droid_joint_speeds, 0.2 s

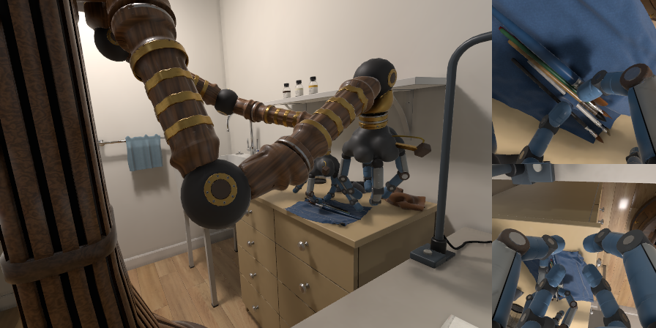R joints 85 24 -73 116 35 -108 -130, 575 -404 284, 21 14 -97, -69 72 -5, 40, tips 0 -30 179, 30 0 179, 0 30 178, -30 0 179. L joints 0 61 -91 63 63 -76 70, 668 -152 170, 0 0 -100, -100 -6 0, 18, tips 0 19 163, 144 0 160, 0 -19 163, -143 0 160. Torso joints 463. Base. Camera 0 -781 494, 48 86 -18, 86 -50 -7

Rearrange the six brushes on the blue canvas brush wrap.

[0.00, 0.00, 0.00, 0.00, 0.00, 0.00, 0.00, 0.79, 0.000, 0.000, 0.000, 0.000, 0.000, 0.000, 0.000, 0.000, 0.000, 0.000, 0.000, 0.000, 0.00, 0.00, 0.00, 0.00, 0.00, 0.00, 0.00, 0.91, 0.000, 0.000, 0.000, 0.006, 0.000, -0.007, 0.000, 0.000, 0.000, 0.000, 0.000, 0.000, 0.000, 0.000, 0.000, 0.00]
